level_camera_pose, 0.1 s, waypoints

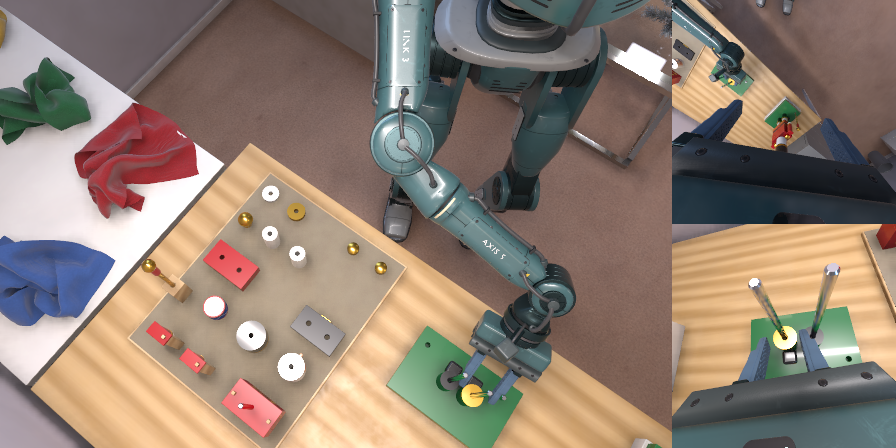R 229 906 46, -36 71 -60, -86 0 52, 42. L 486 452 122, 0 100 0, 99 0 -10, 110. Base. Camera 1767, 0 94 34, 100 0 0
R557727261464571440414500552042 L622613281500600500599500490110 B500500500

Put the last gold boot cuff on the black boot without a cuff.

R557723266 L621613281
